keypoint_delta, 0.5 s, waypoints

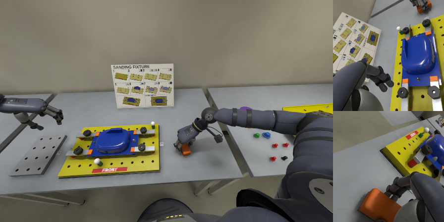R 97 570 285, -1 100 0, -94 -1 -33, 36, tips 16 23 124, 24 74 125, 6 74 125, -10 43 56, -22 42 51. L -472 366 280, 0 100 -1, -84 0 -55, 45, tips 15 -17 124, 24 -77 126, 6 -76 125, -10 -40 66, -21 -39 59. Base. Head -14 46. Camera 599, 0 72 69, 100 0 0

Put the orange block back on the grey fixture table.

R500505500485499495513499505t503532489i498483496m500484495r500499500l500500500 L500500500496500498503500502t500500500i500500500m500500500r500500499l499500500 B500500500 E501500
